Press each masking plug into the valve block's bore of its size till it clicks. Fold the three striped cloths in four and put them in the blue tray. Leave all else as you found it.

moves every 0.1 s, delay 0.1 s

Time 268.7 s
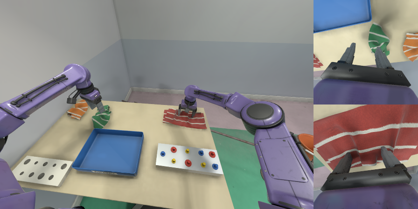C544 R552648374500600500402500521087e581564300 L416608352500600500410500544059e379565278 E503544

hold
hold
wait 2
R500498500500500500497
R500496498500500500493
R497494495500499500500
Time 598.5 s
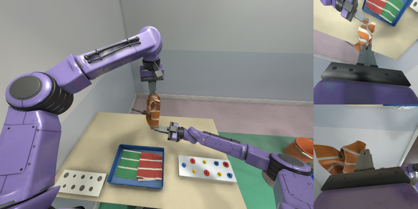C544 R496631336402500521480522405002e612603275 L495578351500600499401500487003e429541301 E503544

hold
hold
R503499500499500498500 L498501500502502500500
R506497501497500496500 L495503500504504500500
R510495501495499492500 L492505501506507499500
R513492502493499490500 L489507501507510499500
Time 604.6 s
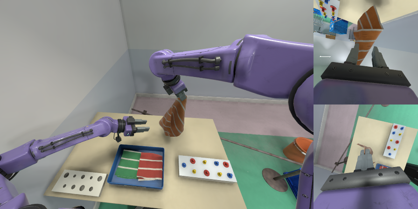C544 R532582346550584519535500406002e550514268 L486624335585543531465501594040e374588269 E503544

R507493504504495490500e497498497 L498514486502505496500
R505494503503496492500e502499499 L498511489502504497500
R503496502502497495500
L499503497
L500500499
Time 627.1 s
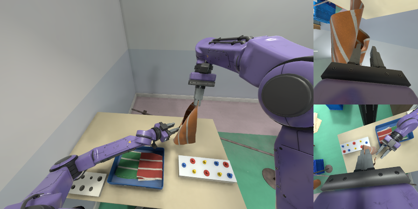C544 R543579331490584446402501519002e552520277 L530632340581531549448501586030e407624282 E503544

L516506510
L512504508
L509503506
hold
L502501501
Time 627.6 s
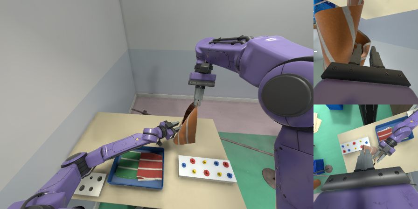C544 R543579331490584446402501519002e552520277 L537635344582531549448501586027e414625285 E503544

hold
hold
L501500500500500500487
L502500500500500500473
hold
hold
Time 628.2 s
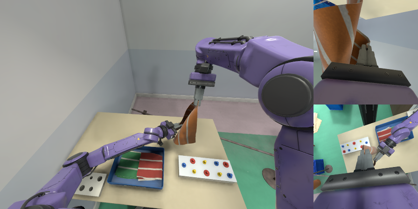C544 R543579331490584446402501519002e552520277 L537635345582531549448501586002e415625285 E503544

hold
hold
hold
hold
hold
R501500499501498500500 L497500500500501501500
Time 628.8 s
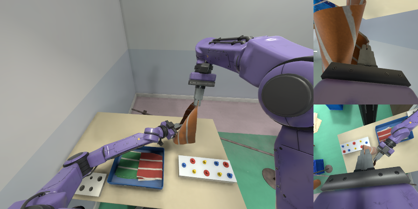C544 R543579331490584446402501519002e552520277 L538635344582531549448501586002e415625285 E503544

R503499499502496500500 L494499500499502502500
R505499499503492500500 L490497500499503503500
R506499499503489500500 L486495500498503504500
R507500499503485500500 L482494499497504506500
R509500499504483500500 L479492500496505507500
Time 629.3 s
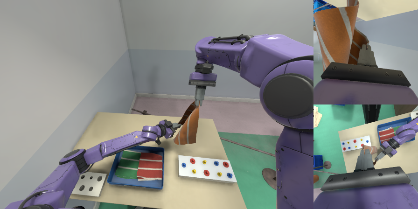C544 R545579331494585448401500510002e552519276 L535634344582534546451500587002e412621288 E503544

R510500499505481500500 L478491499496506507500
R510500499505481500500e499493490 L478490500496506507500
R509500499505481500500e506492490 L479489498496506508500
R508500499505481501500 L479488499496507510500
R508501499505481502500 L478488498496508511500
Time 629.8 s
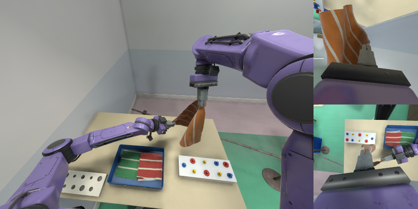C544 R549579330508589454402500482002e551516273 L525630344581545537458500591002e402606293 E503544

R508503499505481502500 L477487498496508512500e488469505
R507504499506481502500 L477485496495508513500e490474503
R506505499506481502500 L478484495495509513500
R506506499506481503500 L479482495495509513500
R506507499505481503500 L480483495496509513500
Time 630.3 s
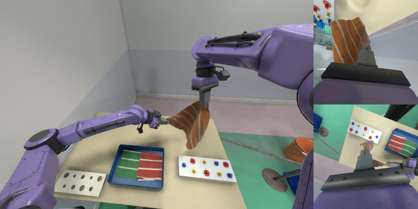C544 R552581330517592466411500454002e553512267 L514624343574562525469500595002e397593295 E503544

R507508500505481503500 L482483495496508514500
R507509500505482504500 L483483495496508514500
R506510500505482505500 L484480495497508515500
R506512499505482506500 L485478495498508516500
R506514499505482506500 L487478495498508517500e512476509
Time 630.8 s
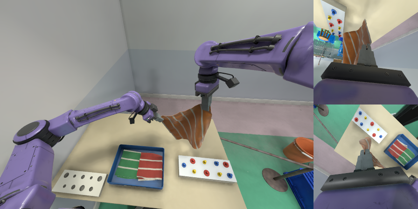C544 R555585330520596479429500430002e559509261 L506616341562578512481500598002e397582297 E503544

R506516499505482506500 L487480496498508517500
R506518499505482506500 L489483495497508517500
R505519500504482506500 L490487495498507517500
R505520500503481506500 L493493495498507517500
R505521499503481505500 L494498495499507518500
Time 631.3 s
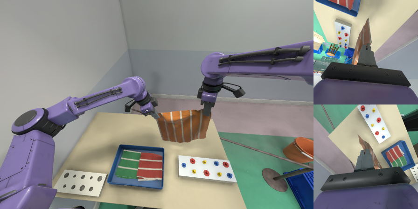C544 R557592329515599491451500413002e568508258 L500608339540592503493500600002e403571301 E503544

R504524499502481505500 L495501495500507518500e522483508
R504525499502482504500 L496502495501507518500e522485507
R503525500501483504500 L497501495501506516500
R502522500501485503500 L497501496500505514500
R501518500501488503500 L497501497500504511500
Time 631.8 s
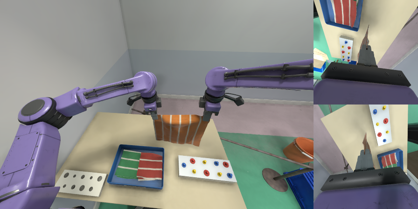C544 R559603329509600498478500402002e578510259 L498608336514599500504500600002e413562305 E503544

R501513500501492502500 L498501498500503508500
R500508499500495501500 L499500498500502505500
hold
hold
R500499500
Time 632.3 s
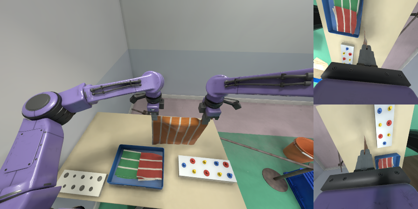C544 R560609329506600499491500400002e582512261 L497608335502600499508500600002e418558305 E503544

hold
hold
hold
hold
hold
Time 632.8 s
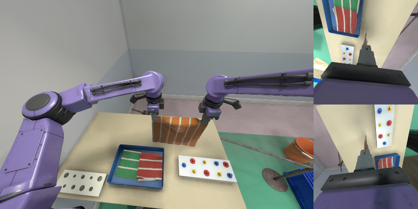C544 R560608329506600499491500400002e582512261 L497608335502600499508501600002e418558305 E503544

hold
hold
hold
hold
hold
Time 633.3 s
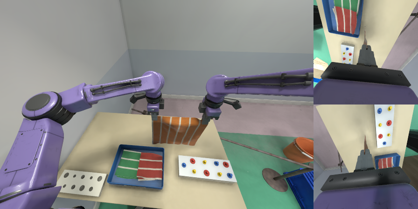C544 R560608329506600499491500400002e582512261 L497608335502600499508501600002e418558305 E503544

hold
hold
hold
hold
hold
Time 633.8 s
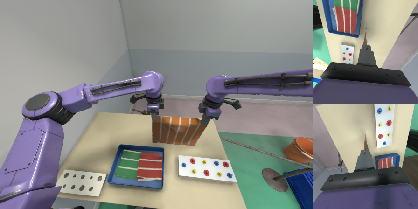C544 R560608329506600499491500400002e582512261 L497608335502600499508501600002e418558305 E503544

hold
hold
hold
hold
hold
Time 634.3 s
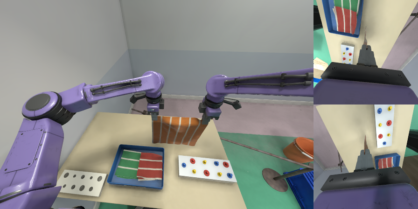C544 R560608329506600499491500400002e582512261 L497608335502600499508501600002e418558305 E503544

hold
R502503500 L499504500
R504506501501500501500 L499508500501501500500
R504512504 L498514503502501500500
R504515509503500501500 L499517507503501500500
R503519515504500500500 L500520514504500500500e500516503
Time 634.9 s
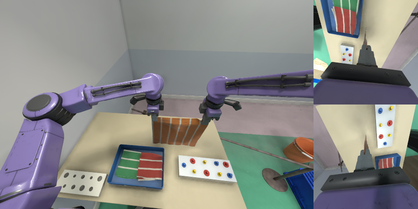C544 R561610330505600500491501400002e583513262 L497610336502600500509499600002e417560306 E503544

R503520521505500499500 L501521521505500499500
R502521524505500499500 L502521525506500499500
R502521525506499499500 L502521526506500499500
R502521525506499499500 L502522525505500500500
R503521525506500500500 L502521525505500500500
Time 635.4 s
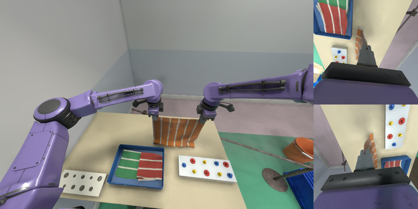C544 R562619338506600506491507401002e581517269 L497619344503600507509493599002e419566307 E503544

R503521525506500500500 L502521525506501500500e506518503
R503521526506500500500e497515520 L502521526506500499500
R502521526505500499500e496516520 L502521526506500499500
R502522525505500499500 L502522526506500500500
R502521525506500499500 L502521526506500500500
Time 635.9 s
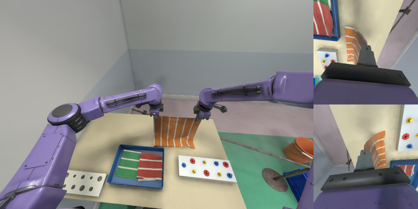C544 R563629350506599514491515402002e580524279 L498630356504599515509485599002e422574309 E503544

R502521525506500499500 L502521525506500500500
R502520526506500499500 L502520525506500499500
R502520526506500499500 L502521526506500499500
R502520526505500500500 L502521526505500499500
R502520526505500500500 L502520526505500500500e513514500
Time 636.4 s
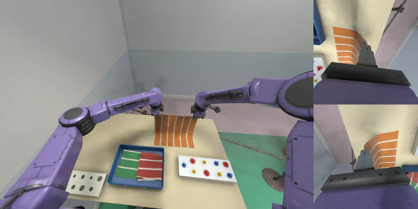C544 R564639362507597522491523403002e576532287 L499639367504597523508477597002e427579309 E503544

R503520526504500500500 L502520526504500500500e517515501
R503520525504500499500 L502519526504500500500
R502518523504500500500 L502517524504500500500
R501515520504500500500 L501515521504500500500
R501511516 L501511516
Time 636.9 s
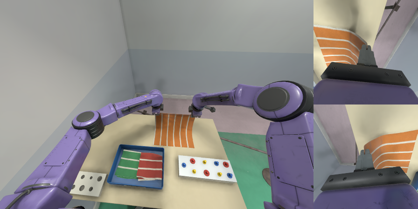C544 R565648373508596528491528404002e575542294 L500648379504596528508472596002e434585310 E503544

R501507511502500499500 L501508511
R501504506 L500504506502500500500
hold
hold
L500499500
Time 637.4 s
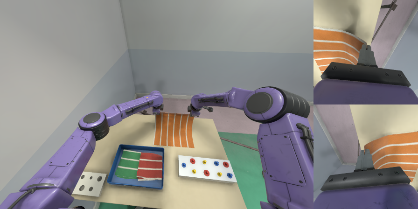C544 R565652378508595530491531405002e574547297 L501652384504595531509469595002e438586309 E503544

hold
hold
hold
Re495498500
Re486496501
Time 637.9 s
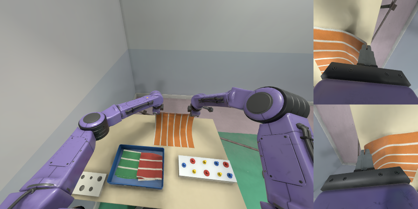C544 R565652378508595530491531405002e574547297 L501652384504595531508469595002e438586309 E503544

Re478495501
Re474495501
Re474496500
Re475498501
Re475499500
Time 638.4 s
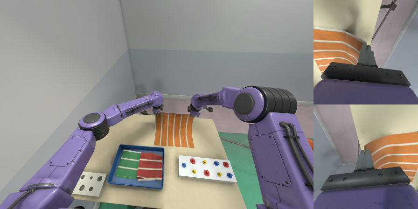C544 R565652378508595530491531405002e565546297 L501652384504595531508469595002e438586309 E503544

Re476500499 L500500500
R499499499e479500499 L500500499
R499500495501500500500e486497498 L499500495
R499500490e492493496 L499500490
R499502484 L499501484
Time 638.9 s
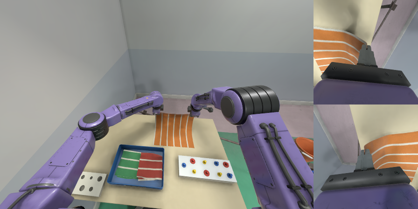C544 R565652377508595531491531405002e555545297 L501652383504595531508469595002e438587309 E503544

R499503479 L498503479e481503498
R498504474501500500500 L498504474501500499500
R498506471 L497507471
R498508470 L497508470501500500500
R498510471501500500500 L497510470e483503497
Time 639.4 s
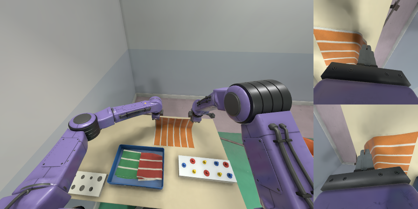C544 R565654366508594532491533406002e554540294 L500654372505595532508467594002e429587309 E503544

R498513471 L498513471501500500500
R498515473 L498516472
R498518474501500500500 L498517474501500500500
R498519475 L498518475
R499519475 L498519475501500500500e492509496
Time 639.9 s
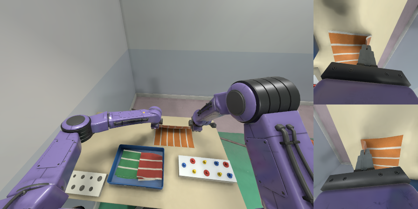C544 R564660354508594533491534406002e553537292 L499660359505594534508466594002e422588308 E503544

R499519475501500500500 L499519475e493511496
R499520476 L498520475501500500500e494511496
R498520476502500499500 L498520476e494510496
R498521477 L498521476501500500500
R498521478 L498521478
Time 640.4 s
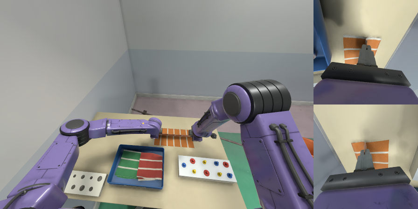C544 R563669343508593535491535407002e553539294 L498669348505594535508465593002e419592306 E503544

R499519481 L498520481
R500516484 L499516485
R500513488 L499513488
R500509492 L500509492
hold
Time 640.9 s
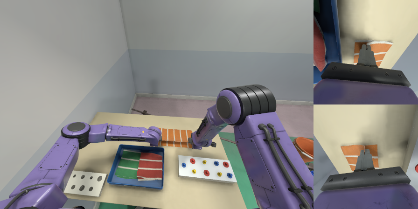C544 R562677335508593535492536407002e552544296 L498677341505593535508465593002e418596305 E503544

R500501499
L499500500
hold
R500500500
hold
R500500500500500500517 L500499500501500500517
hold
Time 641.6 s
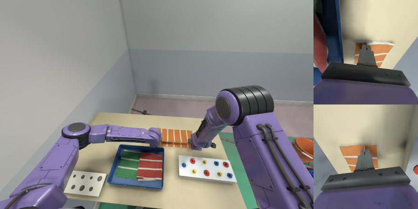C544 R562678335508593535491536407003e552545296 L498678340505593535508465593002e418596304 E503544

R500499499500500500506 L500499499501500500512
R500496496 L500497496
R499493493 L499493492
R498488489 L499487488e494497499
R497482486501500500504 L498482486500500500504e492494499
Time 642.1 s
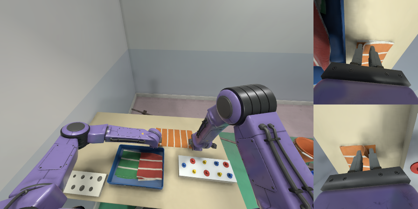C544 R562676333508593535491536407023e552544296 L497676338505593536508464593022e417596304 E503544

R497475486 L498475486e492490500
R497470488500500500510 L498470489500500500510e492486501
R498470492 L499470493e495484502
R499474496 L500473496e495488501
R499483498 L500483498e498491501
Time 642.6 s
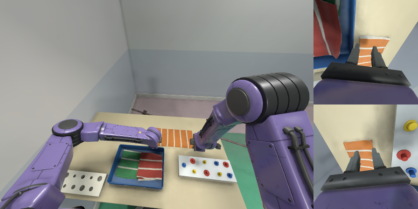C544 R561665328508593535491536407037e550533289 L497665334506593536508463593036e414591305 E503544

L500492500e500495501
Le501497501
R500500501 L500500500
hold
hold
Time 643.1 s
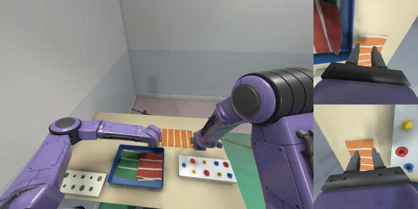C544 R561661328508593535491536407037e550529286 L497661333505593536508464593036e413588305 E503544

hold
R499499502500498500540 L501500500499498500540
R499499505499495499540 L502500501498496499540
R498498508497492499532 L503499501497492498535
R497498511496489498500 L504499501497489497500e506504501
R495498514496486497500 L506499501496486497500
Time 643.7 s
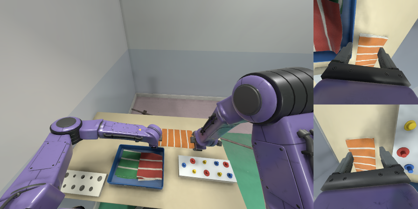C544 R560661329507594534497535406080e551529286 L497661333505594534503466594078e414588305 E503544

R494498516495483497500 L507500500495484496500
R493498516495482497500 L508501500494482496500
R493499516494482497500 L509500500494482496500
R493499516495482497500 L510500501494482496500
R492499517495481497500 L511500500495482496500e512502503
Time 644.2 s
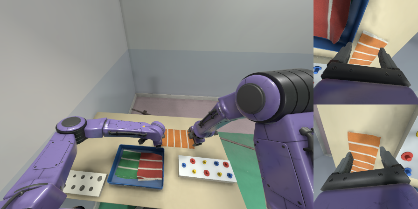C544 R558660336504596528522527406080e554530288 L500661333502596528477473594079e418589306 E503544

R491499516495481497500 L511500500495482496500e511504502
R491499516494482497500 L511500500494482496500
R490499515495482497500 L511500500494482495500
R490500515495482497500e503509507 L513500500494482495500
R489500514495481497500e502510507 L513500500495482496500
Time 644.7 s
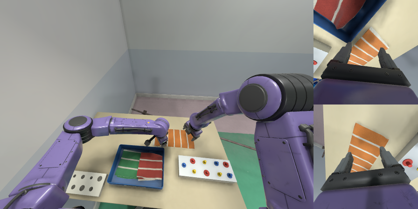C544 R554660344501598520550517415080e558533290 L505661334502598519450484585079e424589308 E503544

R488500514495481497500e503511507 L514500500496482497500
R487501515496481498500 L515501500496481498500
R485502516496482499500 L518501500497481498500
R482503517497482499500 L521502500497481499500e522503501
R480505517497481499500 L522503500497481499500
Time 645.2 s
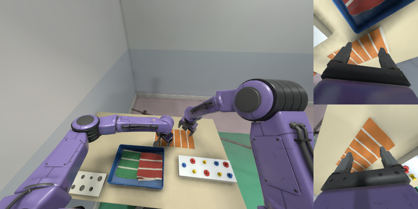C544 R548660350500599513573509433080e560539294 L512662334502599513427492567079e431589309 E503544

R479506517497481499500 L523505500497481499500
R479507516496481499500 L523506500497481498500
R479508515496481499500 L523508500498481498500
R480510514497481499500 L522508500498481498500e524506497
R482511513497481499500 L520510499497481499500e521508495
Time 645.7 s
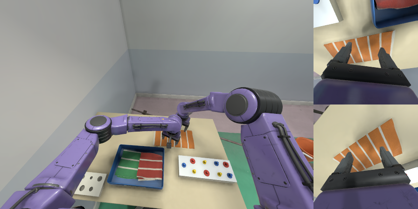C544 R539663358499600507590504457080e560549299 L522664334500600509409497542079e443590309 E503544

R485512510497481499500 L517510499497481499500
R489514507497481499500 L512513499497481499500
R493517504497482499500 L508515500498483498500
R496524502498488499500 L504522500498488499500
R498529501 L502528500e507516493
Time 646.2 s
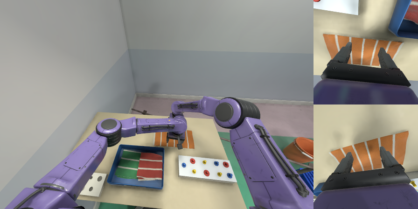C544 R533669362499600501599501486080e558561302 L529670333500600504401499514079e452593307 E503544

R499528500 L500528500500499500500e505517493
R500522500 L500522500
R500512500 L500513500
R500505500
hold
